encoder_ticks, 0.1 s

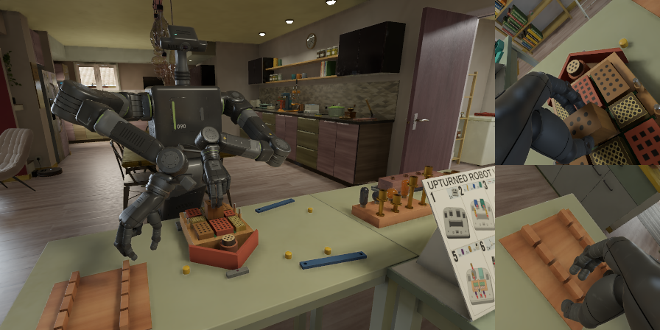R joints 98 30 -124 85 -109 86 -45, 528 -283 102, -1 0 -100, 24 -97 0, 35, tips 15 22 124, 24 72 125, 7 72 125, -10 40 66, -21 39 60. L joints 54 14 -78 118 21 -103 79, 371 -34 116, 0 0 -100, -99 10 0, 35, tips 15 -20 124, 24 -70 125, 6 -70 125, -10 -42 56, -22 -42 51. Torso joints 357. Base. Camera 1147 -336 462, -84 47 -26, 49 87 -1
3160,2392,636,3015,808,3022,1535,35,15,22,124,24,72,125,7,72,125,-10,40,66,-21,39,60,2665,2210,1166,3391,2286,874,2944,35,15,-20,124,24,-70,125,6,-70,125,-10,-42,56,-22,-42,51,357,0,0,2048

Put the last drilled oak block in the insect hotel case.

3159,2393,636,3016,808,3022,1535,35,15,23,124,24,72,125,7,72,125,-10,40,66,-21,39,60,2666,2207,1159,3385,2278,873,2943,20,16,-34,122,23,-62,124,6,-64,123,-10,-42,56,-22,-42,51,357,0,0,2048
